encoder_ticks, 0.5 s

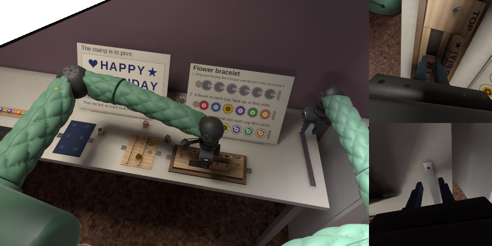R joints 99 65 -104 76 95 -84 3, 841 -666 866, 0 0 -100, 12 -99 0, 36. L joints 93 4 -96 103 -89 84 13, 584 -260 850, 0 0 -100, 100 7 0, 17. Torso joints 545. Camera 58 -281 1724, 62 13 -78, 24 -97 3
3171,2782,865,2909,3128,1089,2088,36,3105,2091,956,3216,1035,3000,2190,17,545

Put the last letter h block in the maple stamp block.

3171,2782,865,2909,3128,1089,2088,36,3100,2084,952,3208,1030,2996,2190,0,545
